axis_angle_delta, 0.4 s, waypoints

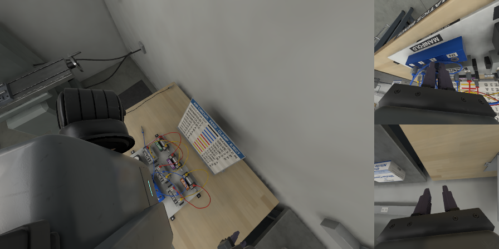R 299 -277 216, 68 1 -73, -18 97 -16, 31. L -46 95 69, 53 -27 -80, 45 89 0, 13. Base. Head 68 69. Camera 181 52 964, 14 34 -93, 93 -37 0

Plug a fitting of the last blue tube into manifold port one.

right position: 0.0 0.0 0.0
left position: 0.0 0.0 0.3; rotation: -0.55 -0.84 0.04 0.6; gripper: 3.1
base: 0.0 0.0 0.0
head: -0.1 0.0
